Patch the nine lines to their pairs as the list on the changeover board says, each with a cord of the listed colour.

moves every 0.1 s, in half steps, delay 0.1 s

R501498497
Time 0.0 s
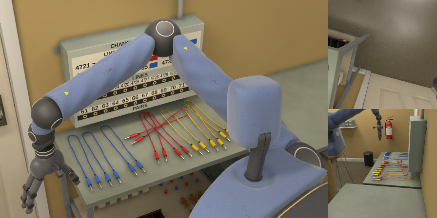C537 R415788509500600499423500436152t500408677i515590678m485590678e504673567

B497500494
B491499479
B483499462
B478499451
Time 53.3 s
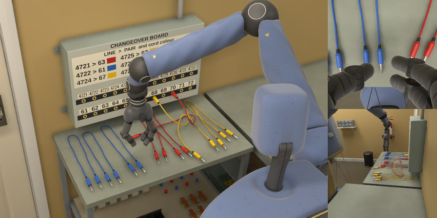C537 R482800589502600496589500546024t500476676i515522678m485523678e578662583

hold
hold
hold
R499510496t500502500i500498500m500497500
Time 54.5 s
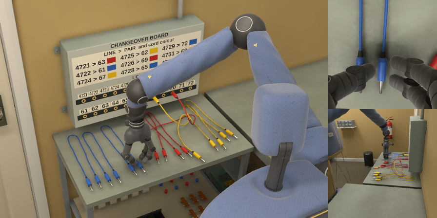C537 R482823587504600499586498551019t500479676i515520678m485520678e573679590

R499516498
R502512499t500503501i500495500m500495500
Rt500503501i500494500m500494500
Rt500504501m500494500
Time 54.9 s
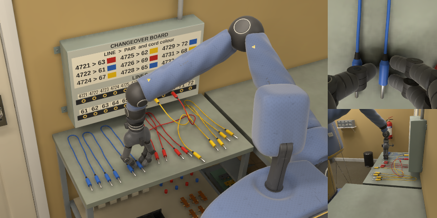C537 R482825587503600499586498551015t500481676i515518679m485518679e573679591

Rt500504500i500494499m500494499
Rt500499500i500494499m500493499
Rt500502499i500497499m500497499
Rt500508497i500494497m500493497
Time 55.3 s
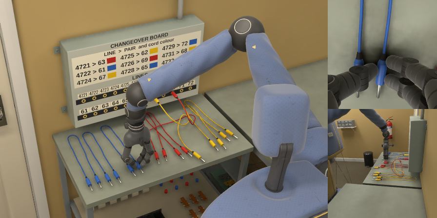C537 R481825587502600499586498552009t500482676i515513678m485513679e573680591

Rt500515495i500491496m500490495
R504512500t500517494i500489495m500489495
Rt500516494
hold
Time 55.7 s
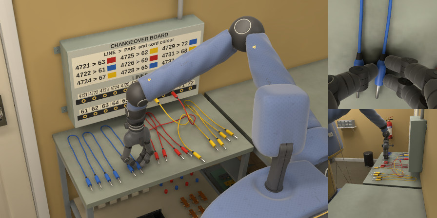C537 R481825587502600499586499552007t500483676i515512677m485512678e573680591

hold
hold
R504496500501502497500
R507480501499506498500
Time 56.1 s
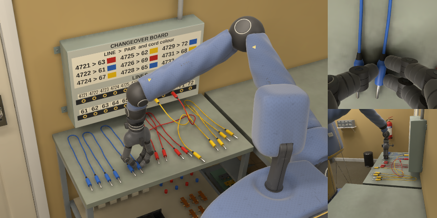C537 R482825587502600499586499551006t500483676i515512677m485512678e574680591

R506452500497508499500
R509424501498508501500
R519404505498508501500
R531396513497510499500e553444487
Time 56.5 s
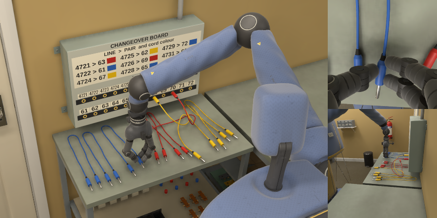C537 R484813588502600497589500546006t500484676i515513677m485512678e582672590

R537392518498508501500e556442484
R540394521500508500500e560446483
R546398523499510498500e557450482
R549402526499512498500
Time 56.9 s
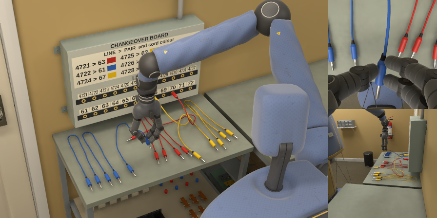C537 R493790593501600497592501540006t500484676i515513677m485512678e596658586

R560416538499520498500
R572438551499532498500
R579466563499544498500
R583488568499550498500e575514515
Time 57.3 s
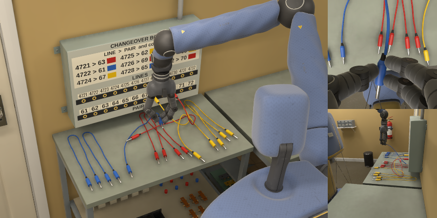C537 R507774603500600496598501521006t500484676i515513677m485512678e614654585

R585500572500554500500e575520515
R584502570502554499500
R580502567501558497500
R573502566501564497500
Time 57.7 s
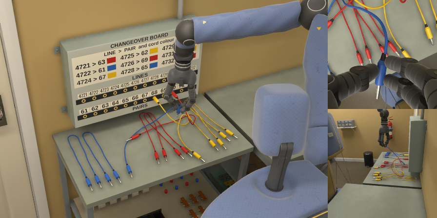C537 R527774619498600495598501480006t500484676i515513677m485512678e632659588

R557508557502566499500
R542512546502566499500e533530513
R528512538502566499500t500506498i500495499m500494498e520526512
R520510533502568499500
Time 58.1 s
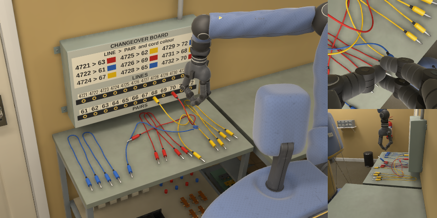C537 R539776632497600497575500434000t500493672i515506674m485505675e641666590

R519512531502568499500t500496504i500502503m500501503
R520514533500568500500i500501503
R514510525500554500500t500498503
R506502509502526499500t500498501i500501500
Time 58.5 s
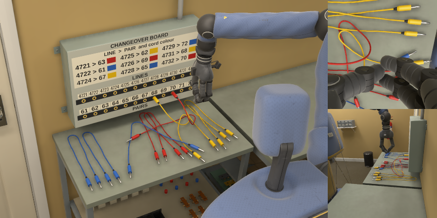C537 R543780640495600498533500406000t500490676i515507678m485506678e645672593

Rt500506498i500495498m500494498
R499496496t500512495i500491496m500490496
Rt500514494i500489496m500489495
Rt500510495i500492497m500492496
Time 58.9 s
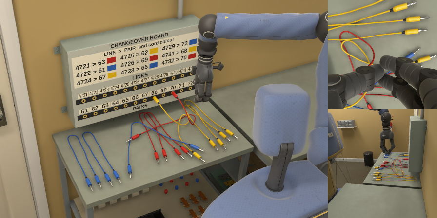C537 R544780640496600499527501404000t500493675i515504677m485504677e645672593

R500498494500492500500t500506497i500497498m500496497
R498500490500482500500t500495500i500507500m500507500
R496502484500466500500t500485501i500517501m500517501
R496506480500448500500t500483502i500517502m500517502
